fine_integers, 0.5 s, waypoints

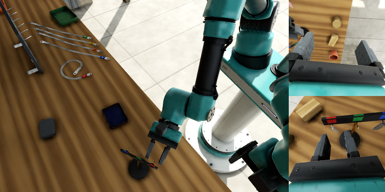R 721 82 93, 72 50 -48, 61 -79 8, 34. L 598 262 275, 0 0 -100, 0 100 0, 94. Camera 852 215 695, -29 -48 -83, -88 48 3
72121,8227,9317,-23420,-8586,-14388,3375,59820,26220,27476,18,31413,-20,9400

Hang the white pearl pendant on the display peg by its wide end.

66288,4146,11858,-23422,-8582,-14388,9400,59810,26212,27485,19,31411,-18,9400
